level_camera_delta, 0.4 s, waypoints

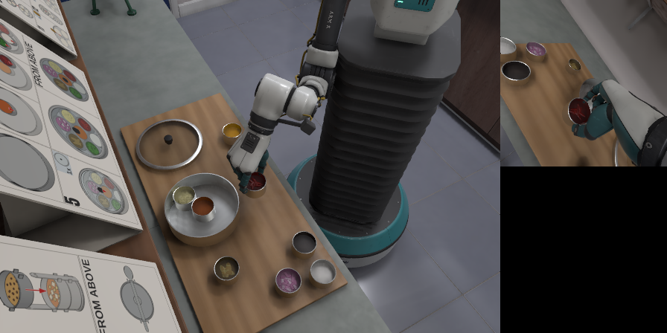R -10 769 525, 0 100 0, -59 0 -81, 34, tips 15 13 124, 15 79 125, 6 44 63, -10 41 57, -22 42 51. Base. Camera 886, -2 80 59, 100 2 0

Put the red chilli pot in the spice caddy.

R467501508500537500485t501515498i501486498m500500500r500500500l500500500 B500500500
